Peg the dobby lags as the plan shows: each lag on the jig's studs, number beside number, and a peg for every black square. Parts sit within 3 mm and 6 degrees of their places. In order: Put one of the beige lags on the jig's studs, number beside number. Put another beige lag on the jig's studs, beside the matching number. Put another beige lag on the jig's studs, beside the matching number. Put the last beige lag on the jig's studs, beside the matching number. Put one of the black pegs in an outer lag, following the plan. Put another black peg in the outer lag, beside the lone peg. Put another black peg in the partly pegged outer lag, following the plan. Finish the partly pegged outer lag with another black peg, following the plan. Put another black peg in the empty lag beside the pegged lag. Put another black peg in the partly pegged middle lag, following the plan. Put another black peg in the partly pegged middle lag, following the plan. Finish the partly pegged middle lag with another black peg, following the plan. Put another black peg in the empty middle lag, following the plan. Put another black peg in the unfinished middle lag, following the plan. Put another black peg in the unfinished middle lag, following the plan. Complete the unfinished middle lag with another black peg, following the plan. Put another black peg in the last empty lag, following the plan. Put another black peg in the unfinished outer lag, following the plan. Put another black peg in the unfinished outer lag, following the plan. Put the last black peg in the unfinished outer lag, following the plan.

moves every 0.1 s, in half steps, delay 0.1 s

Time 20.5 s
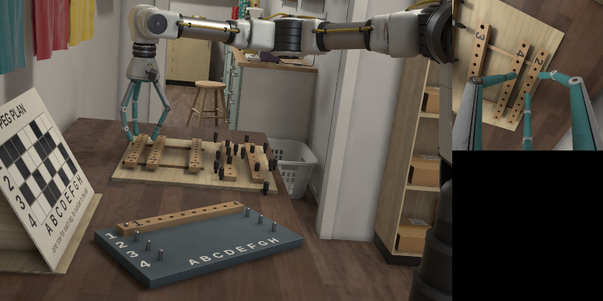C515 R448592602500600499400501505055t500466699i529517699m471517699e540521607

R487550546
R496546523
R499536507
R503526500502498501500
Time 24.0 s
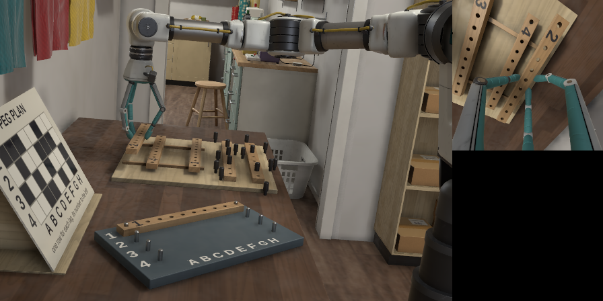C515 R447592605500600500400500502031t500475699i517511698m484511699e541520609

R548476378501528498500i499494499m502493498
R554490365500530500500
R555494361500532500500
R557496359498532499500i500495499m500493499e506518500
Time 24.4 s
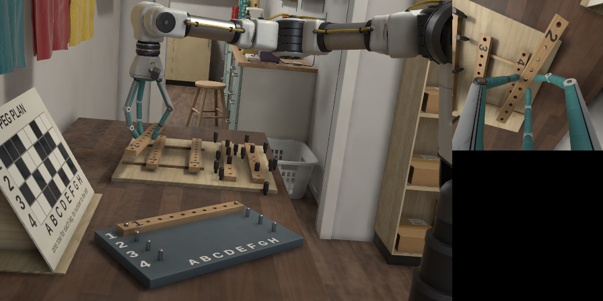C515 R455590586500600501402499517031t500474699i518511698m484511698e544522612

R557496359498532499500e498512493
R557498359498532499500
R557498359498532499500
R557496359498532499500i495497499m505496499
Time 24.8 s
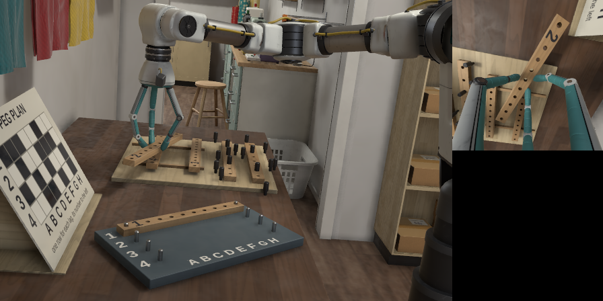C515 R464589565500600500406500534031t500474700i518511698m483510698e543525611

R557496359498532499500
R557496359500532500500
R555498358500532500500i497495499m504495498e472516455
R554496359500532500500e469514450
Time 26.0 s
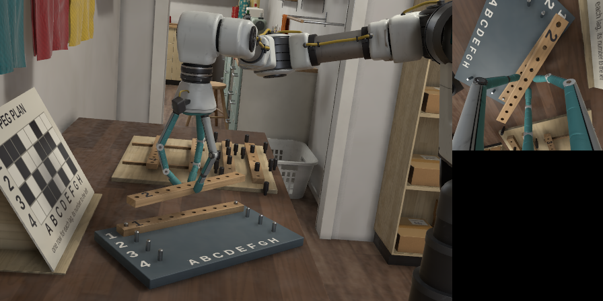C515 R489590501500600500435500576030t500474699i516511698m485511699e529530582

R526528435499512502500m502493498
R514530465
R509528484
R505518494
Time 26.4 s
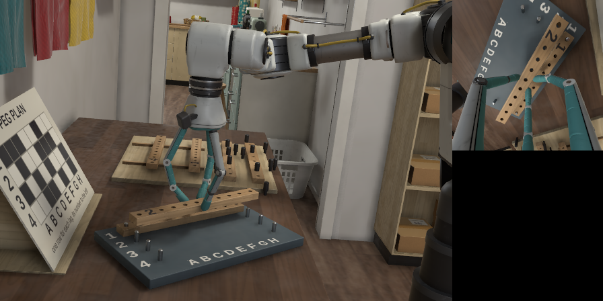C515 R492594493500600500439500579030t500474699i516511698m484511698e528532577

R503512497
hold
hold
hold
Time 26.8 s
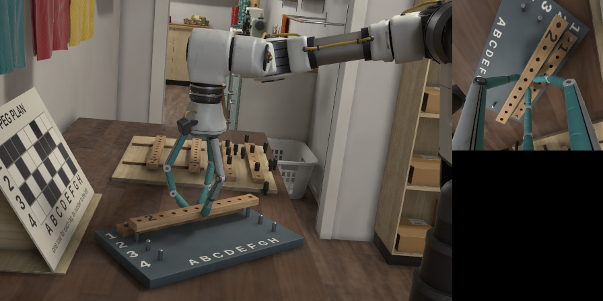C515 R492596493500600500439500579030t500474699i516511698m484511698e528533577

hold
hold
Rt500508498i499495499m501493499
R501498498
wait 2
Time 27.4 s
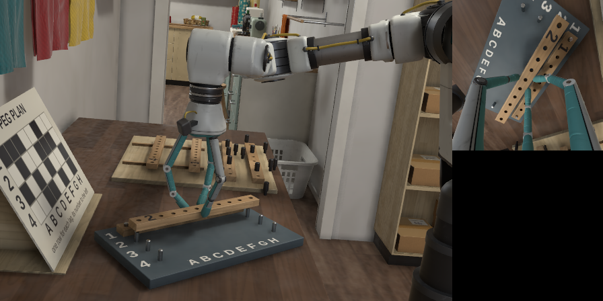C515 R492596493500600500439500579030t500474699i516511698m484510698e528533577

R498502499
R497508500
R497516500
R500522500
R500524500
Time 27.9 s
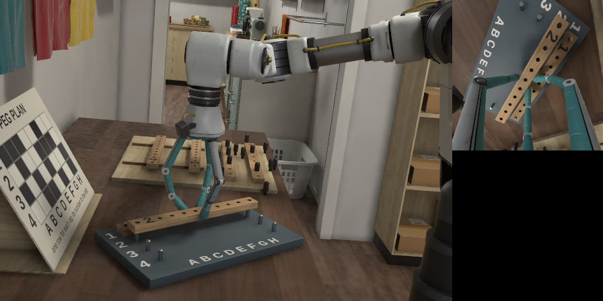C515 R492599493500600499439500579030t500474699i516511698m484510698e528534577

R501524498t500506498i500496499m501495499
R503516497t500502500i500499500m500498500
Rt500499500i501500500m499500500
Rt500499500i501501500m499501500
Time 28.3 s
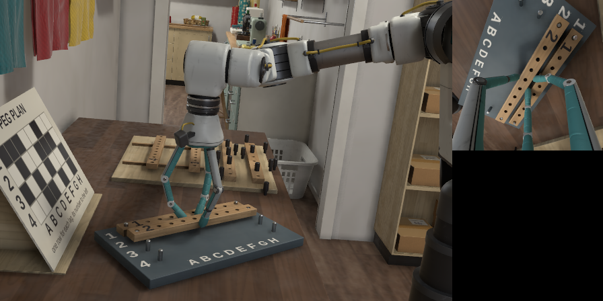C515 R492602493500600500439500579032t500473700i516511698m484511699e529536577

Rt500499500i502501500m498501500
Rt500498500i503501500m497501500
R503498497
Rt500500499
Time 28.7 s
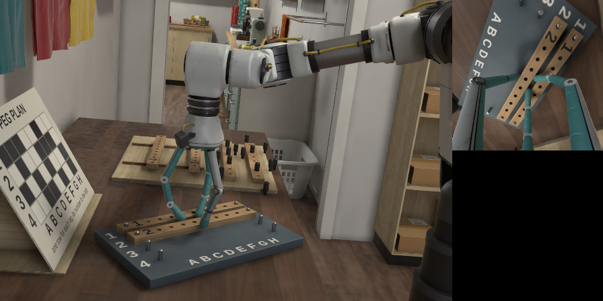C515 R492602493500600500439500579036t500472700i520513698m481512699e529536577

Rt500502500
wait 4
R501482498
R503466500t500499500i501501500m499500500
R502446510t500494500i508504501m492504501
R501440527501498498500i509504501m491504501
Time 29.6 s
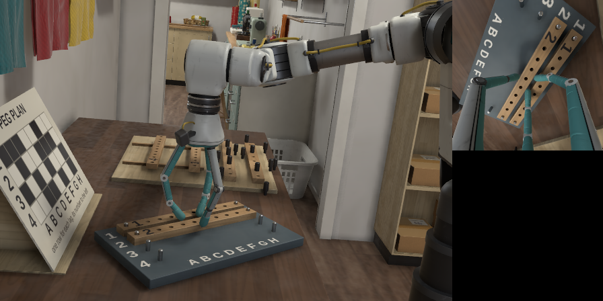C515 R492599493500600499439500579037t500472700i520513699m480512699e528534578

R498448561501490498500m492504501e510466553
R496462594501480498500e524470580
R497478621500472500500e537476602
R497488636500468500500
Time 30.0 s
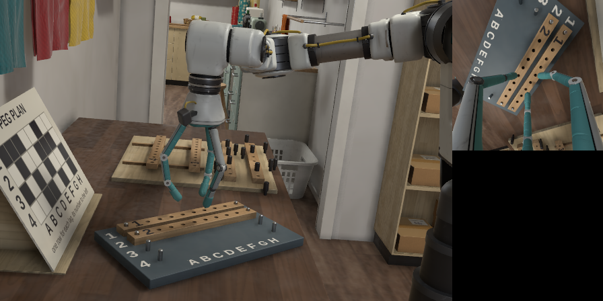C515 R491592503500600500434500575053t500467700i528517699m471517700e531530588

R496494644500466500500i501500500
R496496646500466500500
R496496646501466498500
R496498646501466498500
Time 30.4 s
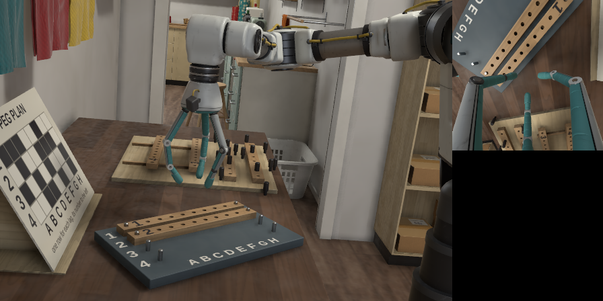C515 R490591525500600499422500562054t500467700i529516699m471517700e540528605

R495498645503466500500e568480587
R496498646502466501500e572478585
R496496646502466501500e573478578
R496496646500466500500e573478572
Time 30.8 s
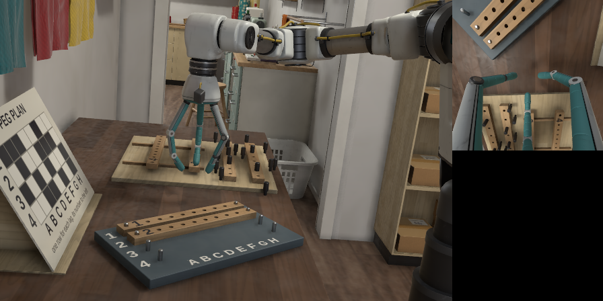C515 R488591548500600500412500547054t500467700i529516699m471517700e551525619

R495498645500466500500
R495498645500466500500
R495498645502466501500
R496496646503466500500
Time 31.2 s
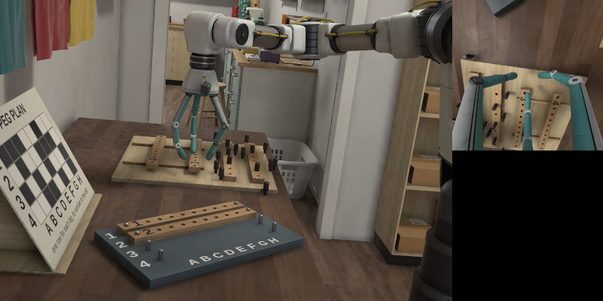C515 R487591571500600499404500530054t500467700i529516699m471517700e561522629

R496496646503466500500
R496498646501466498500
R496506641500468500500e546484529
R496516628500470500500
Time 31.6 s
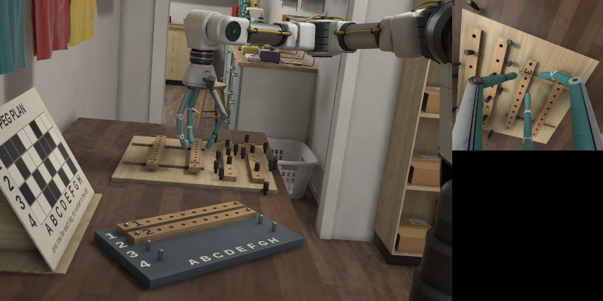C515 R486591594500600500401500512054t500467700i529516699m471517700e570520634

R497532600502476501500
R500546568502482501500
R502548538502488501500
R501542517
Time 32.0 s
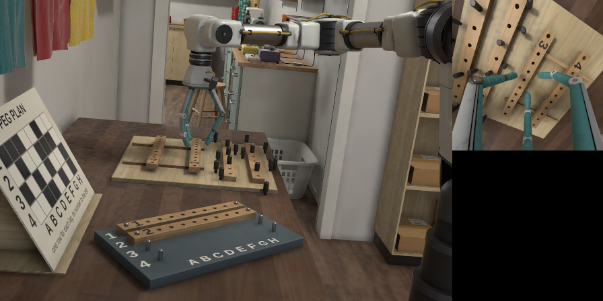C515 R485597610500600499400500499054t500467700i529516699m471517700e573520636

R502532504
R501524498
R503516497
hold
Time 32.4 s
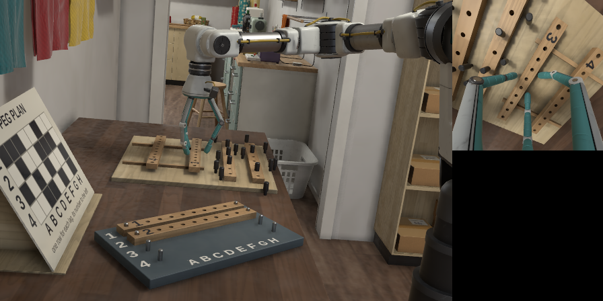C515 R485602611500600500400500497054t500467700i529516699m471517700e573522636

R501502498
hold
hold
hold
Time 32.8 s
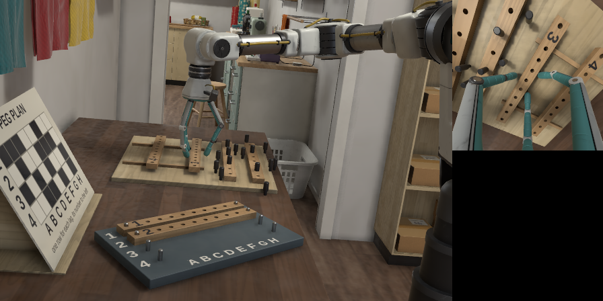C515 R485603611500600500400500497054t500467700i529516699m471517700e573522636

Rt500503500i498499500m503498500
Rt500505500i496498500m505497500
R503498500t500505500i496498500
Rt500505500i496498500m505497500
Rt500505500i496498500m505497500
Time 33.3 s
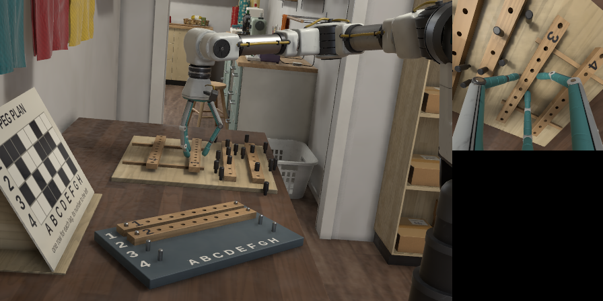C515 R485603611500600500400500497043t500472700i525514699m476514700e573522636

Rt500505500i496498500
Rt500501500i496498500m500499500
Ri496497500
Ri496497500
Ri496497500
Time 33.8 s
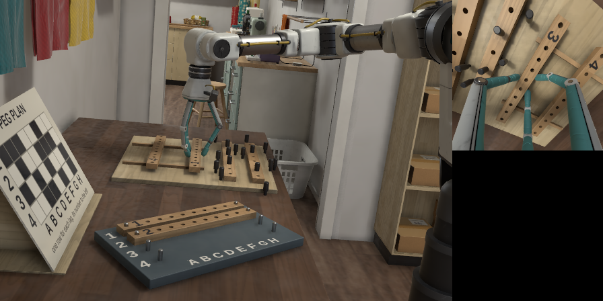C515 R485603612500600500400500497037t500474700i520512700m478513700e573522636

Ri495496500
hold
Ri495496500
Ri494495499
Ri494495499
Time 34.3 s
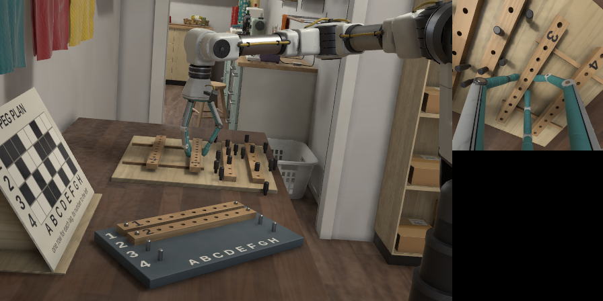C515 R485603612500600500400500497035t500473700i516511701m478512700e573522636

Ri494495499
Rt500504499i496496498m504498499
Rt500509497i492493496m510495497
R503496497t500510497i492492496
R503484497
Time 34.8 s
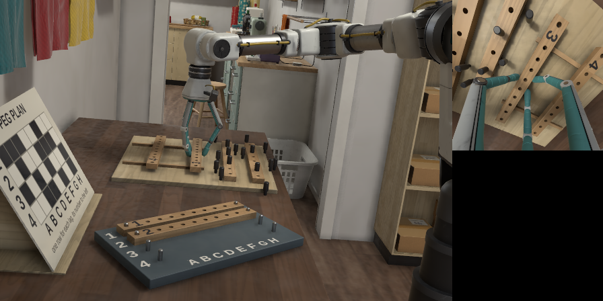C515 R485604612500600500400500497029t500474699i512511700m483511698e574522636

R501468496i494490497m501496499
R501444490500502500500i495490497m500496500
R502428479500506500500
R507428451500512500500
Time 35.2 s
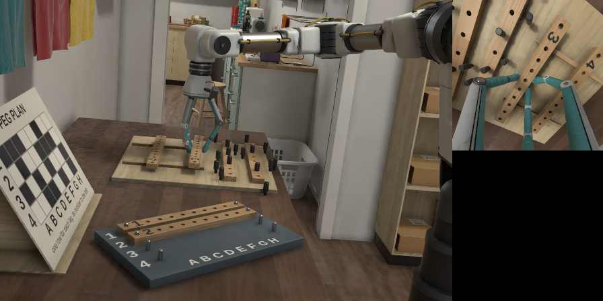C515 R485599611500600500400500497027t500474699i511510699m484510698e573520636

R509438421500518500500i496489497
R512458390500524500500e472494487
R513476370500528500500e464502480
R514488357501530498500i497489497m499496499e458508475
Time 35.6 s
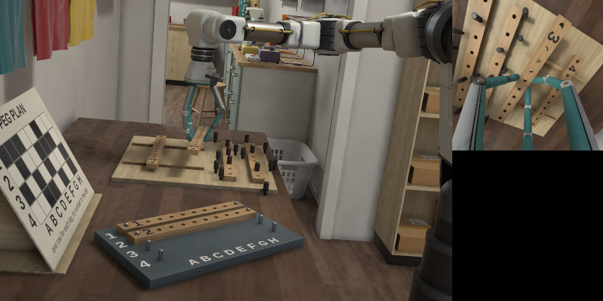C515 R486590599500600500400500507027t500474699i512510699m484510698e570519635

R516494351500532500500e449512467
R517498350500532500500e443514462
R517498350500532500500
R516498348498532499500
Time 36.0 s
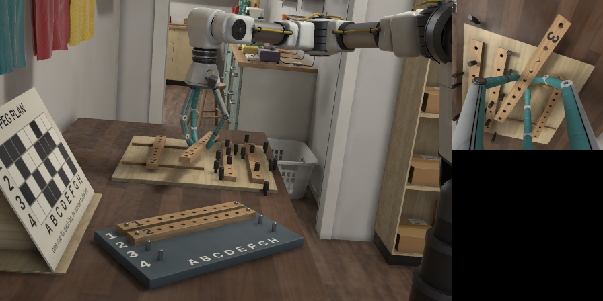C515 R488590577500600500403500524028t500473699i512509699m484509698e562521629

R515496350498532499500i497490498m499496500
R515496350498532499500
R516496351500532500500
R516496348499532502500e432516426
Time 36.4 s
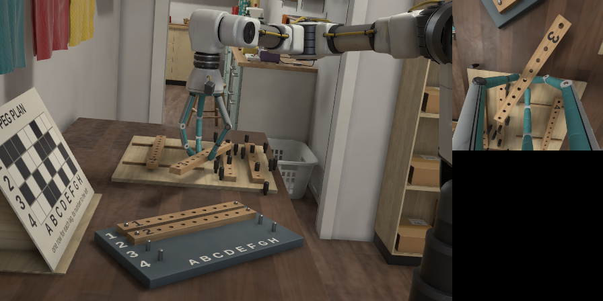C515 R491590554500600500408500540028t500473699i512509699m483509698e551524619

R516498348499532502500e431514421
R516498348499532502500
R517498350500532500500
R516498351500532500500
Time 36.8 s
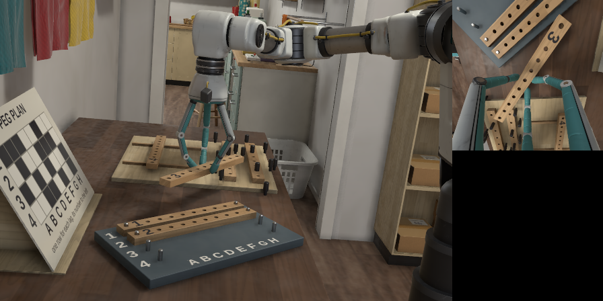C515 R493590531500600500417500555028t500473699i512509699m483509698e540527606

R515496350500532500500
R515496350499532502500
R517498350499530502500e450510386
R517502357499530502500e455508389
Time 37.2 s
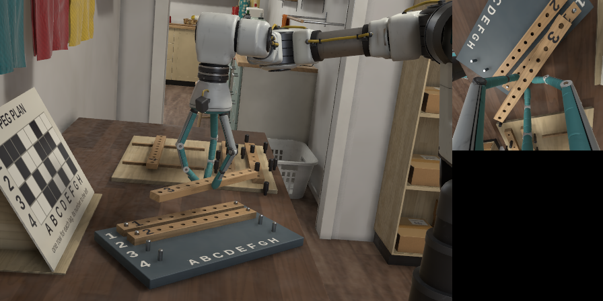C515 R495590508500600500427500569028t500473699i512509699m483509698e531529588

R515508368499526502500
R513518398500520500500
R509528431
R505530463
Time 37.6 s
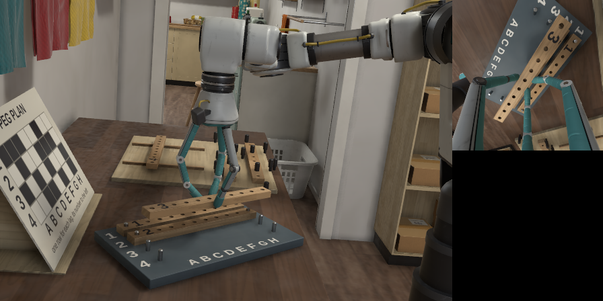C515 R498591488500600500437500578028t500473699i512509699m483509698e526531573

R504528483
R502518494
R503510497499500502500
R501504498
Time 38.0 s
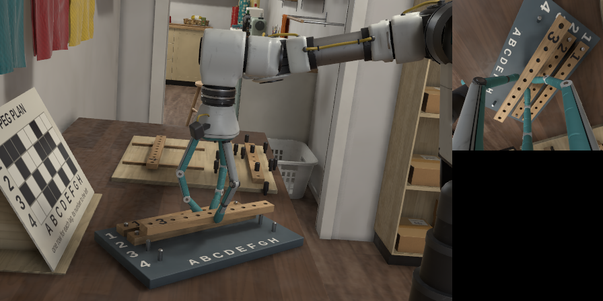C515 R498596485500600500438500579028t500473699i512509699m483509698e526533572

hold
R501500498
hold
hold
R501500498
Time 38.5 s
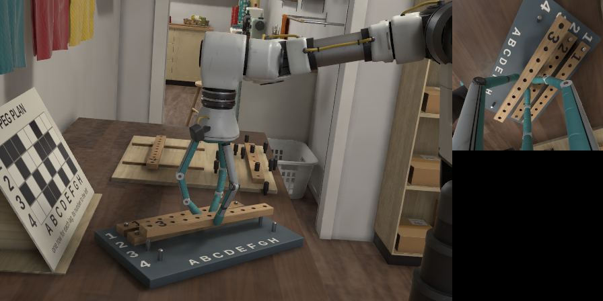C515 R498597485500600500438500579028t500473699i512509699m483509698e527534572

R498502499500498500500
R497504500500496500500
R497508500500494500500
R498512499
R500518500
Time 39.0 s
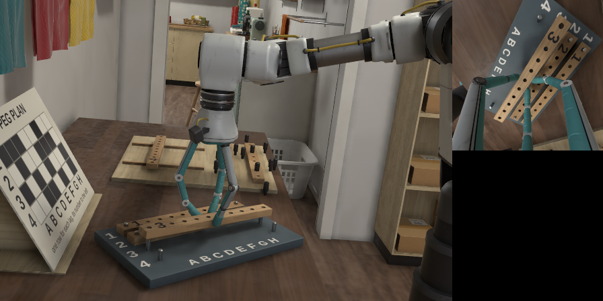C515 R497598485500600499437500577028t500473699i512509699m483509698e527534572

R501522498
R501522498t500508499i498493499m499497500
R503516497t500503500i499498500m500499500
Rt500499500i501500500m499500500
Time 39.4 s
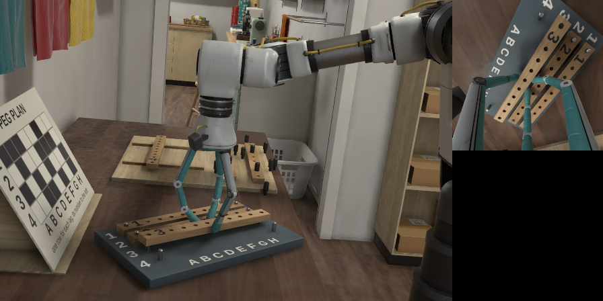C515 R497601486500600499436500577028t500473700i512510699m483509698e527536572

R504502495i501501500m499501500
R504498495t500501500i500499500m500499500
Rt500501500i500499500m499500500
Rt500497500i503500500m496501500
Rt500495499i505501499m495502500
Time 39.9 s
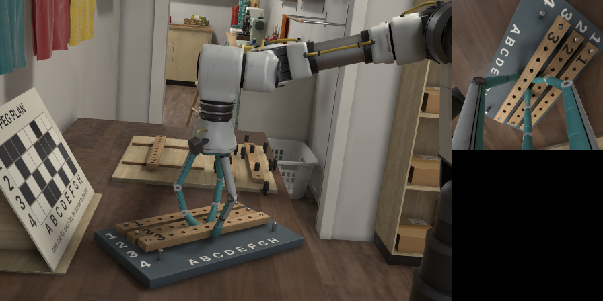C515 R497602485500600500436500577031t500472700i512511700m483511698e527536572

Rt500496499i505501499m495501500
R503498497t500501500i504500499m497501500
Rt500503500i501500500m499500500
Rt500504500i499499500m501500500
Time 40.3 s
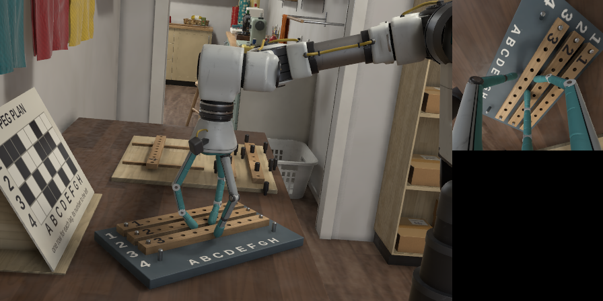C515 R498602485500600499436500577039t500470699i517513699m477512699e527536572

hold
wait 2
R501482498
R502466501t500499500i502501501m498501500
R498446512t500495501i512505501m494504501
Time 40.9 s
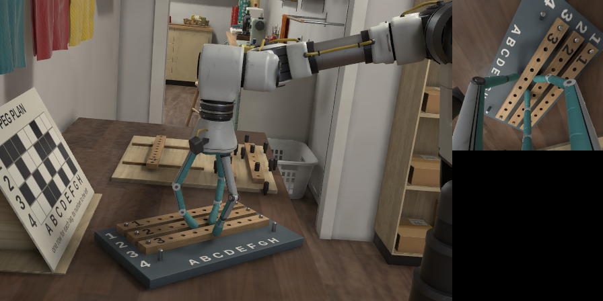C515 R498600485500600499436500577037t500472699i517512699m478512698e527535572

R494440526503496500500m493504501
R484448560501490498500t500496500e504464548
R475462589501482498500m498502500
R466478618500476500500i501500500m499501500
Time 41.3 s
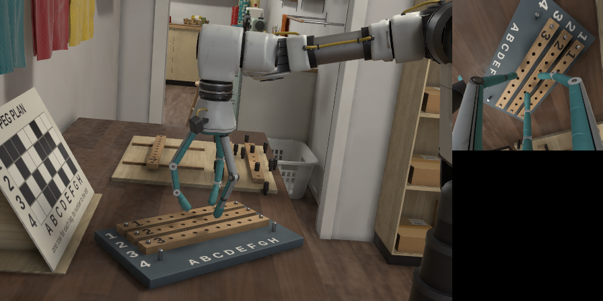C515 R495592492500600500433500574053t500466699i528517700m471516699e527531578

R464488632500472500500i501500500
R460494639500472500500
R459496641500470500500
R459498641500470500500e546482591
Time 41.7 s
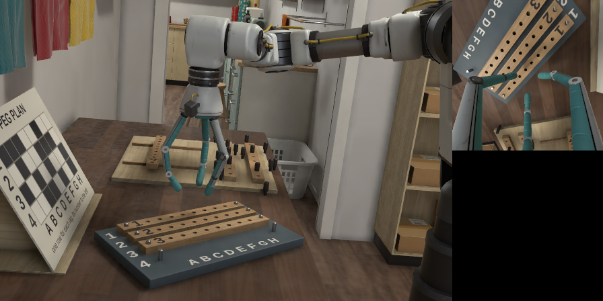C515 R489591513500600499423500563054t500466699i529517700m471517699e533528593

R461498642502470501500e547482584
R461498642502470501500e548478580
R461498642502470501500
R459496641500470500500
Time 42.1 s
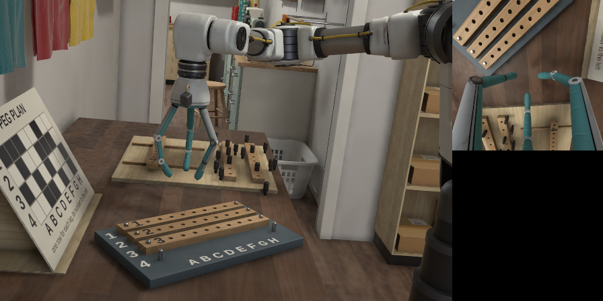C515 R482591536500600500413500550054t500466699i529517700m471517699e540525607

R459496641500470500500
R459496641501470498500
R461498642502470501500
R461498642502470501500
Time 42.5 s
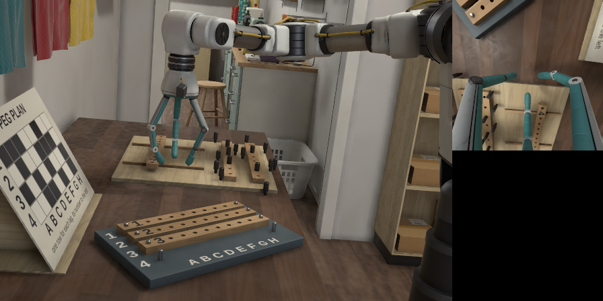C515 R475591558500600499406501535054t500466699i529517700m471517699e547523615

R461498642502470501500e533486536
R459496641502470501500e524482528
R459496641502470501500e519484521
R461496642502470501500e511486515
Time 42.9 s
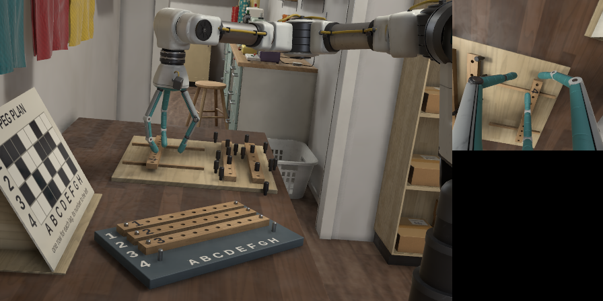C515 R468591580500600499402500520054t500466699i529517700m471517699e551521620

R461498642502472501500e505490507
R461504635502472501500e497490500
R465514625502474501500e492498494
R473532597502478501500
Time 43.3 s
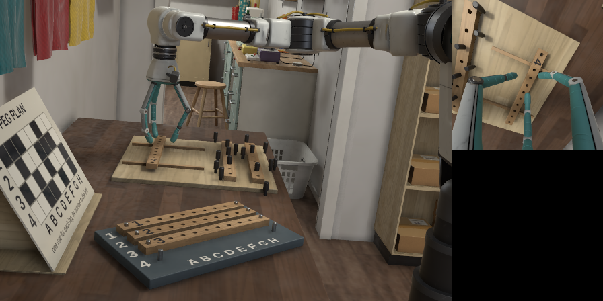C515 R461592601500600499400500505054t500466699i529517700m471517699e552519621

R483546570502484501500
R492550538502490501500
R497544516
R500532506
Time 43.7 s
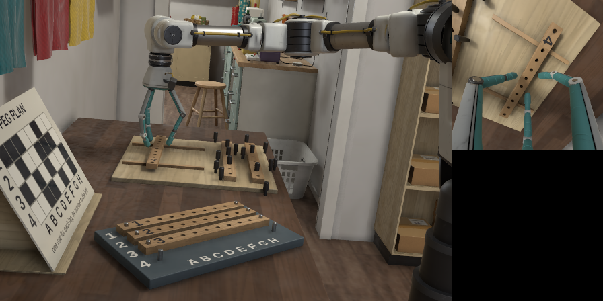C515 R458600610500600499400500498054t500466699i529517700m471517699e551522620

R503524500
R504516498
R503508497
hold
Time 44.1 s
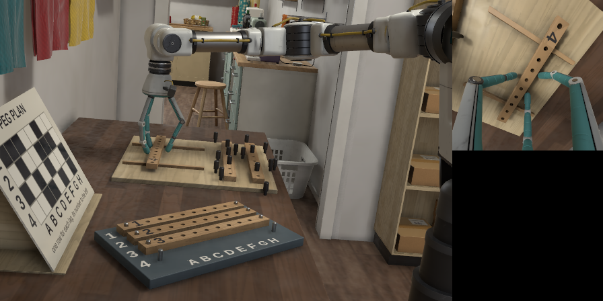C515 R458603611500600500400500497054t500466699i529517700m471517699e551523619

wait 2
R501498498
R501500498t500502500i497498500m502499500
Rt500505500i495497500m504498500
hold
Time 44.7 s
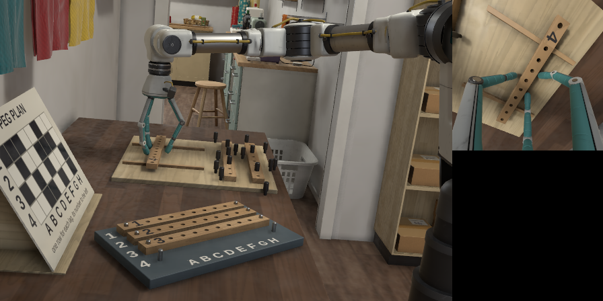C515 R458604611500600500400500497052t500467699i528516700m472516699e551524619

Rt500505500i495497500m504498500
Rt500505500i495497500m504498500
Ri495497500m504498500
Rt500505500i495497500m504497500
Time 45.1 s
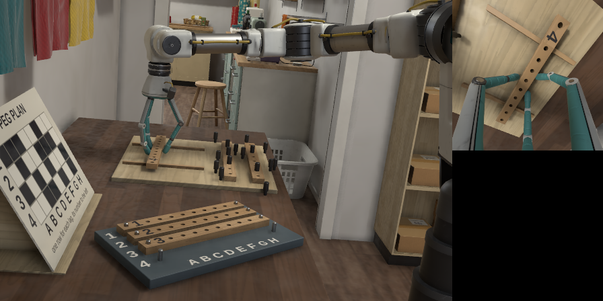C515 R458604611500600500400500497039t500474699i522513700m477514699e551524619

Rt500499500i500499500m504497500
Rt500499500m504497500
Rm504497500
Rt500503499i497498499m502498499
Rt500507498i491495497m506496497
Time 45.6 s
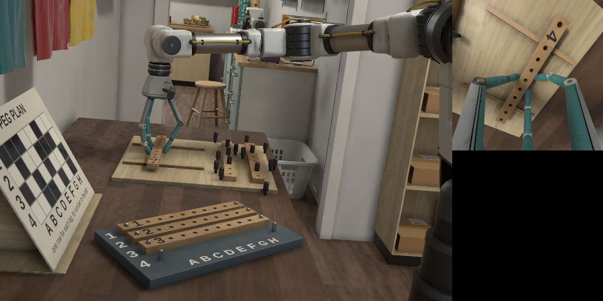C515 R458604611500600500400500497036t500473700i521512700m481511700e551524619

R504494498t500509498i489494497m508495497
R503482497i493494498
R503466497i498495499m504495499
R503442490500502500500i500494499m501494499
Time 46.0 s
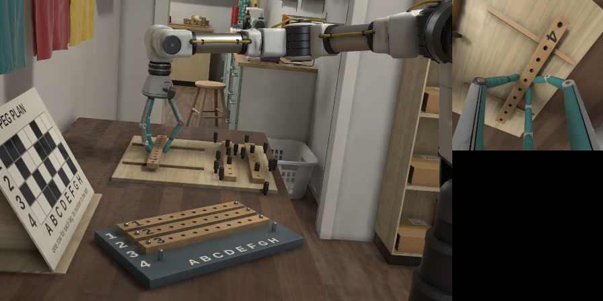C515 R458602611500600500400500497028t500474699i514511698m486511698e551523619

R508426478500504500500i500494499m500494499
R517426452500510500500
R528438424500516500500e505480510
R538460393501522498500e505490507
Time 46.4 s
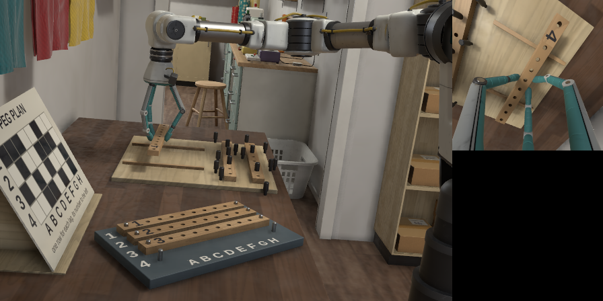C515 R460592605500600500400500502028t500474699i514510698m486510698e552520621

R545476373501526498500i501494499m499494499e503498503
R548490360501528498500e500508497
R549496355498530499500e492512491
R549496355498530499500e486512486
